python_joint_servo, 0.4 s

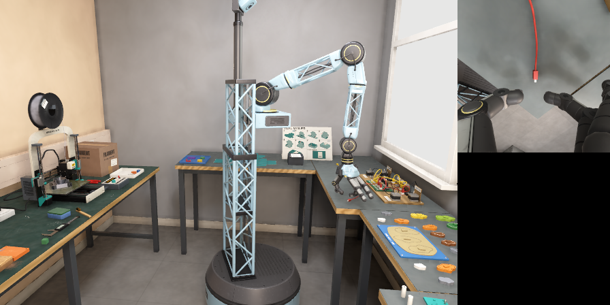R joints 35 61 -3 123 -12 -7 41, 437 -304 43, 2 -5 -100, 42 -91 5, 35, tips 0 -30 158, 30 124 157, 0 28 160, -30 125 157. Torso joints 739. Base. Camera -506 -1774 635, 19 96 -21, 98 -19 0
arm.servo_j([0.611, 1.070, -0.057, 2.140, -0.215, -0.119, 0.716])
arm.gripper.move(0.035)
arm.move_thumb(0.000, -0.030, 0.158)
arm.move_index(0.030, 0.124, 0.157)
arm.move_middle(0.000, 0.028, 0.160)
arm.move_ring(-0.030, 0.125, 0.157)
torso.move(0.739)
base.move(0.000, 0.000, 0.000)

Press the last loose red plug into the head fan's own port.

arm.servo_j([0.570, 1.152, -0.052, 2.052, -0.201, -0.113, 0.715])
arm.gripper.move(0.022)
arm.move_thumb(0.000, -0.025, 0.158)
arm.move_index(0.030, 0.125, 0.156)
arm.move_middle(0.000, 0.020, 0.160)
